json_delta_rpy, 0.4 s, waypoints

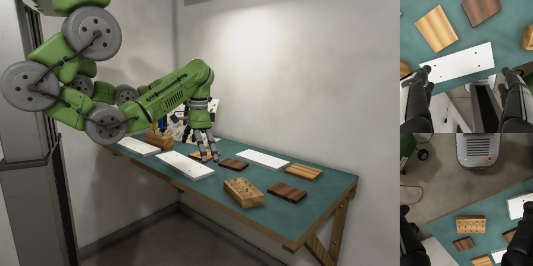R 368 -127 205, 0 0 -100, 0 100 0, 126, tips 18 -101 127, 18 102 129, -18 102 129, -18 -102 129. L 465 210 205, -1 0 -100, 0 -100 0, 126, tips 18 74 147, 18 -74 147, -18 -74 147, -18 74 147. Base. Camera 100 -864 503, 33 90 -28, 94 -35 0

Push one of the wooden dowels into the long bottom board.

{"right": {"position": {"x": -0.3, "y": 0.0, "z": 0.1}, "thumb": {"thumb_x": 0.0, "thumb_y": -0.3, "thumb_z": -0.3}, "index": {"index_x": 0.0, "index_y": 0.3, "index_z": -0.3}, "middle": {"middle_x": 0.0, "middle_y": 0.3, "middle_z": -0.3}, "ring": {"ring_x": 0.0, "ring_y": -0.3, "ring_z": -0.3}}, "left": {"position": {"x": 23.9, "y": 0.7, "z": 0.0}, "rotation": {"roll": 0.0, "pitch": -0.4, "yaw": 0.0}}}
